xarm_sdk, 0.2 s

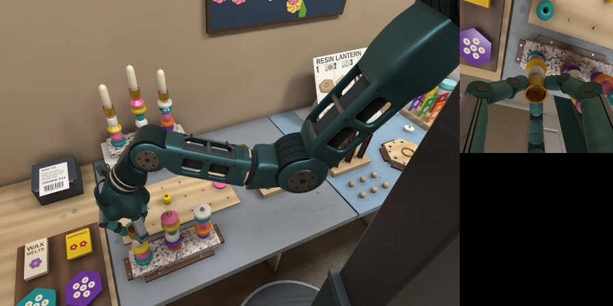R 92 484 157, 0 0 -100, 13 -99 0, 25, tips 0 -21 152, 17 10 151, -18 11 152. Base. Camera -283 315 730, 73 -7 -68, -7 -100 3
arm.set_servo_cartesian([92.2, 483.9, 156.8, 179.9, 0.1, 7.3])
arm.set_gripper_position(142)
arm.move_thumb(0.0, -20.8, 151.9)
arm.move_index(17.3, 10.0, 151.4)
arm.move_middle(-18.3, 10.6, 151.9)
base.move(0.0, 0.0, 0.0)

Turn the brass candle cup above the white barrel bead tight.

arm.set_servo_cartesian([91.3, 484.2, 157.6, 179.5, 0.2, 12.3])
arm.set_gripper_position(146)
arm.move_thumb(0.0, -21.8, 152.0)
arm.move_index(18.3, 10.0, 151.4)
arm.move_middle(-19.4, 11.1, 151.9)
